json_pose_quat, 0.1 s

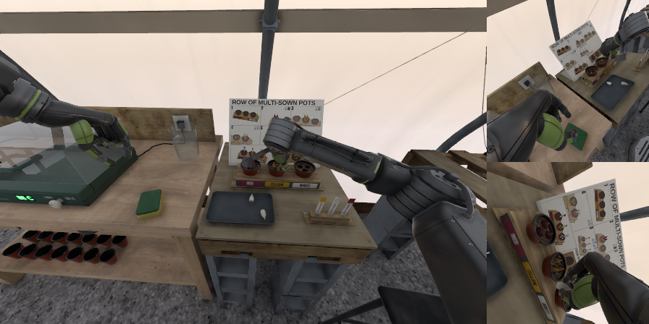R 580 -115 117, 16 -49 -86, 96 29 1, 3, tips 15 33 124, 16 57 127, 6 44 69, -10 41 61, -22 40 55. L 403 307 252, -10 -24 -97, -94 34 1, 12, tips 15 -28 124, 15 -66 125, 6 -43 75, -10 -40 66, -21 -39 60. Base. Camera 112 5 460, 81 5 -59, 6 -100 0
{"right": {"position": [0.580, -0.115, 0.117], "rotation": [0.219, 0.577, 0.771, -0.157], "gripper": 0.003, "thumb": [0.015, 0.033, 0.124], "index": [0.016, 0.057, 0.127], "middle": [0.006, 0.044, 0.069], "ring": [-0.010, 0.041, 0.061], "little": [-0.022, 0.040, 0.055]}, "left": {"position": [0.403, 0.307, 0.252], "rotation": [0.111, 0.568, -0.812, 0.072], "gripper": 0.012, "thumb": [0.015, -0.028, 0.124], "index": [0.015, -0.066, 0.125], "middle": [0.006, -0.043, 0.075], "ring": [-0.010, -0.040, 0.066], "little": [-0.021, -0.039, 0.060]}, "base": [0.000, 0.000, 0.000]}

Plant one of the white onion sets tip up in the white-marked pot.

{"right": {"position": [0.596, -0.144, 0.118], "rotation": [0.282, 0.555, 0.756, -0.201], "gripper": 0.000, "thumb": [0.015, 0.038, 0.123], "index": [0.017, 0.051, 0.125], "little": [-0.021, 0.040, 0.055]}, "left": {"index": [0.015, -0.065, 0.126], "little": [-0.021, -0.039, 0.059]}}
